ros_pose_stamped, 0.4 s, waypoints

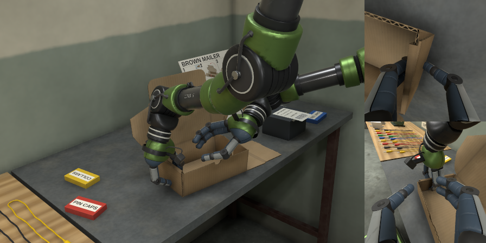R 415 50 130, 64 63 -44, 76 -60 24, 44, tips 0 -31 145, 12 30 146, -12 30 146. L 504 92 25, 0 -28 -96, 16 95 -27, 4, tips 0 3 143, 12 -16 145, -12 -21 144. Base. Camera -101 785 575, 57 -73 -38, -80 -60 -5
right_pose: {position: {x: 0.4150, y: 0.0504, z: 0.1303}, orientation: {x: -0.733, y: -0.424, z: -0.514, w: 0.133}}
right_gripper: {position: 0.0442}
right_thumb: {thumb_x: 0.0000, thumb_y: -0.0314, thumb_z: 0.1450}
right_index: {index_x: 0.0115, index_y: 0.0300, index_z: 0.1464}
right_middle: {middle_x: -0.0115, middle_y: 0.0296, middle_z: 0.1463}
left_pose: {position: {x: 0.5042, y: 0.0922, z: 0.0250}, orientation: {x: 0.081, y: 0.987, z: -0.140, w: 0.013}}
left_gripper: {position: 0.0042}
left_thumb: {thumb_x: 0.0000, thumb_y: 0.0029, thumb_z: 0.1430}
left_index: {index_x: 0.0115, index_y: -0.0157, index_z: 0.1453}
left_middle: {middle_x: -0.0115, middle_y: -0.0211, middle_z: 0.1443}
base: {forward: 0.0000, left: 0.0000, turn_left: 0.000}

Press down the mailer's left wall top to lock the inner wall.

right_pose: {position: {x: 0.4124, y: 0.0857, z: 0.1256}, orientation: {x: -0.822, y: -0.186, z: -0.462, w: 0.275}}
right_gripper: {position: 0.0445}
right_thumb: {thumb_x: 0.0000, thumb_y: -0.0312, thumb_z: 0.1450}
right_index: {index_x: 0.0115, index_y: 0.0304, index_z: 0.1464}
right_middle: {middle_x: -0.0115, middle_y: 0.0294, middle_z: 0.1462}
left_pose: {position: {x: 0.5042, y: 0.0921, z: 0.0243}, orientation: {x: 0.081, y: 0.987, z: -0.141, w: 0.013}}
left_gripper: {position: 0.0003}
left_thumb: {thumb_x: 0.0000, thumb_y: -0.0131, thumb_z: 0.1345}
left_index: {index_x: 0.0115, index_y: 0.0063, index_z: 0.1353}
left_middle: {middle_x: -0.0115, middle_y: -0.0100, middle_z: 0.1409}
base: {forward: 0.0000, left: 0.0001, turn_left: 0.000}
